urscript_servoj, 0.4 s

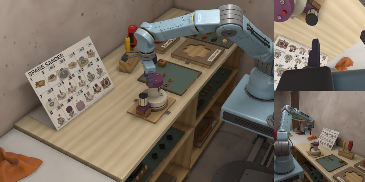R joints -71 45 -53 87 16 79 124, 487 361 1077, 0 0 -100, -71 70 0, 72. Torso joints 588. Base. Camera -187 1470 1948, 44 -67 -60, -84 -54 -1
servoj([-1.2383, 0.7872, -0.9172, 1.5239, 0.2750, 1.3709, 2.1583])
rq_move(0)
set_torso([0.588])
set_base([0.000, 0.000, 0.0000])

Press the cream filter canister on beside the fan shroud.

halt
